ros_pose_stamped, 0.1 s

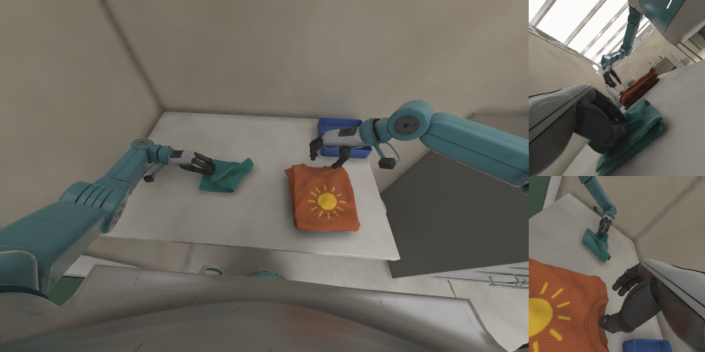R 474 -150 982, 3 7 -100, 42 90 8, 50, tips 15 14 125, 21 80 126, 4 79 126. L 476 235 877, 0 -67 -74, 0 74 -67, 4, tips 16 -41 123, 21 -60 126, 4 -59 125. Base. Head 5 56. Camera 122 6 1402, 56 4 -83, 8 -100 0
right_pose: {position: {x: 0.4738, y: -0.1502, z: 0.9820}, orientation: {x: 0.217, y: 0.975, z: 0.037, w: 0.008}}
right_gripper: {position: 0.0501}
right_thumb: {thumb_x: 0.0146, thumb_y: 0.0143, thumb_z: 0.1246}
right_index: {index_x: 0.0212, index_y: 0.0796, index_z: 0.1257}
right_middle: {middle_x: 0.0040, middle_y: 0.0791, middle_z: 0.1256}
left_pose: {position: {x: 0.4756, y: 0.2355, z: 0.8767}, orientation: {x: 0.002, y: -0.934, z: 0.357, w: 0.000}}
left_gripper: {position: 0.0036}
left_thumb: {thumb_x: 0.0164, thumb_y: -0.0407, thumb_z: 0.1230}
left_index: {index_x: 0.0213, index_y: -0.0600, index_z: 0.1260}
left_middle: {middle_x: 0.0040, middle_y: -0.0587, middle_z: 0.1254}
base: {forward: 0.0000, left: 0.0000, turn_left: 0.000}
head: {pan: 0.080, tilt: 0.980}

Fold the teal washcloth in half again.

right_gripper: {position: 0.0503}
right_thumb: {thumb_x: 0.0147, thumb_y: 0.0141, thumb_z: 0.1246}
right_index: {index_x: 0.0211, index_y: 0.0798, index_z: 0.1257}
right_middle: {middle_x: 0.0040, middle_y: 0.0783, middle_z: 0.1255}
left_pose: {position: {x: 0.4754, y: 0.2385, z: 0.8772}, orientation: {x: 0.001, y: -0.934, z: 0.357, w: 0.000}}
left_gripper: {position: 0.0130}
left_thumb: {thumb_x: 0.0153, thumb_y: -0.0310, thumb_z: 0.1246}
left_index: {index_x: 0.0211, index_y: -0.0613, index_z: 0.1250}
left_middle: {middle_x: 0.0041, middle_y: -0.0618, middle_z: 0.1255}
head: {pan: 0.079, tilt: 0.980}
